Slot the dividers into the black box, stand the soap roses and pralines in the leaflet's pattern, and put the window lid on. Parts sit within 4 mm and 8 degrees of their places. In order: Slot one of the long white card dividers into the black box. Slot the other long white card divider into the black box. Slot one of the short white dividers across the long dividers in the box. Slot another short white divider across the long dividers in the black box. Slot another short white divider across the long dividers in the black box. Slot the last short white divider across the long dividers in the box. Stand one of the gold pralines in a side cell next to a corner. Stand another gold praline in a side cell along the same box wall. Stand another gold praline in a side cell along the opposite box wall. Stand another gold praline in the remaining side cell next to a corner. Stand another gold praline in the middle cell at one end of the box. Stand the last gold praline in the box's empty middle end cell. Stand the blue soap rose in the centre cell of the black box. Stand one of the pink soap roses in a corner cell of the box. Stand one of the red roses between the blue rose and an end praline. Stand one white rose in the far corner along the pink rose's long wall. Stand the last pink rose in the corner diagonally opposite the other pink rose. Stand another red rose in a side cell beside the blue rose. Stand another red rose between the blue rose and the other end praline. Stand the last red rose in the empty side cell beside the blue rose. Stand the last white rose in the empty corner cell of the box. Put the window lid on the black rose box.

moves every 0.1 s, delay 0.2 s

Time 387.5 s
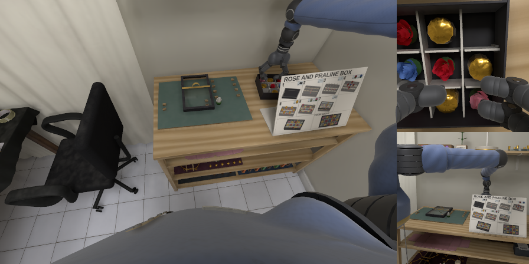C556 R606659453501600501401501514036t500470659i515529661m485529660e639539355 E494557

R458499480500518501500e490493507
R458498480500517500500
R459498481500517500500
R459498481499518501500e491505507
R459499480499518501500e486493509
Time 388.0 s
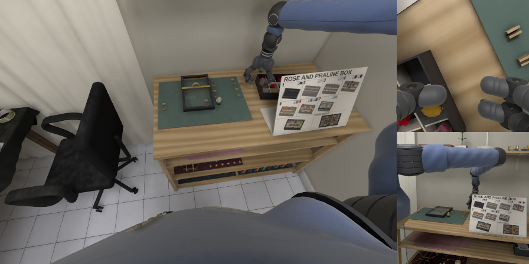C556 R583659443501600501411500546036t500470659i515529661m485529660e637537356 E494557

R458498480500517501500e486494509
R458498480500517500500e487502509
R456498480500517500500e484506511
R454499479500517501500e481501512
R454499479500517501500e477493513
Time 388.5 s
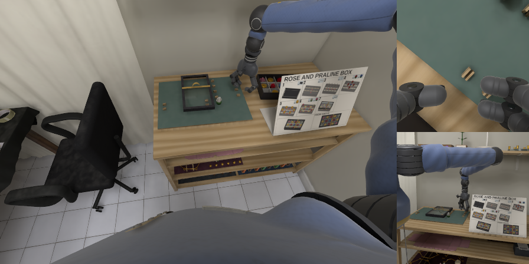C556 R560659433500600500432500573036t500470659i515529661m485529660e631536360 E494557

R454498479499516500500e475496514
R461499481499513500500e481504511
R468500484500510501500e486506508
R478501489500506501500e489505506
R487501493500503500500e493505504
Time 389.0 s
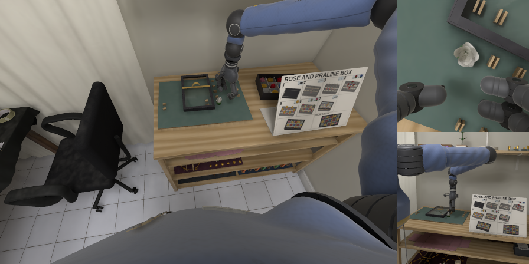C556 R536659422501600500457500590036t500470659i515529661m485529660e620534367 E494557

R493501496e498507502
Re499505501
hold
hold
R499506499
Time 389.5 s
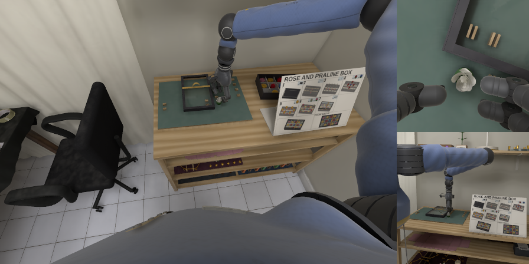C556 R529660419500600500463500593036t500470659i515529661m485529660e616536369 E494557

R499515499
R499518499
R499514500
R499507499
hold
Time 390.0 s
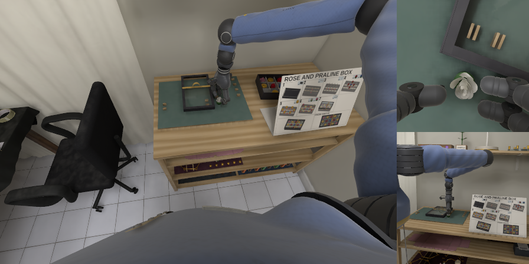C556 R529666419500600500463500593036t500470659i515529661m485529660e615539370 E494557

hold
hold
Rt500504500i500495500m500496500
Rt500505500m500495500
Ri500494500m500495500
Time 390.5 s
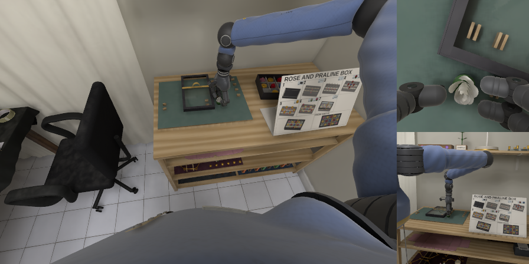C556 R529668419500600500463500593036t500470659i515529661m485529660e615541370 E494557

Rt500503500i500494500m500495500
Rt500502500i500494500m500495500
Rt500503500i500494500m500495500
Rt500499499i500499499m500499500
Rt500501498i500498498m500499499
